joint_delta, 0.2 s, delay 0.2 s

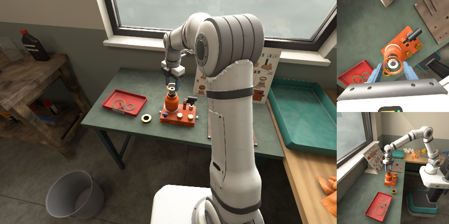R joints -18 29 88 0 63 -119, 605 183 196, 0 1 -100, -68 -73 0, 56. Torso joints 488. Base. Camera 1 156 684, 65 5 -75, 8 -100 0

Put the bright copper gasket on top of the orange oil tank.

R528539479571527440488 B500500500
